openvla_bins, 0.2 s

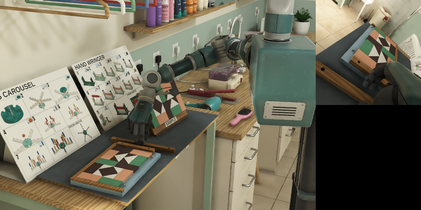R -55 127 1658, -2 95 33, -38 29 -88, 29, tips 15 25 124, 24 68 126, 6 69 125, -10 40 66, -21 39 59. Base. Camera 1609, 1 -94 -34

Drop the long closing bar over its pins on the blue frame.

128 136 131 128 128 128 75 128 128 128 128 128 128 128 128 128 128 128 128 128 128 128 128 128 128
